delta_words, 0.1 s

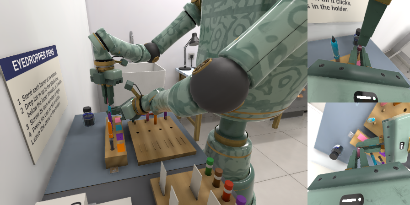R -170 243 591, 0 100 0, 88 0 -47, 9. L -164 285 587, -87 34 35, 37 -1 93, 11. Base. Camera 367, 0 39 92, 100 0 0

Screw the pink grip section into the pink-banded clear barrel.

R left 1 cw 30 close 9 L left 2 down 2 tipaway 0 close 11
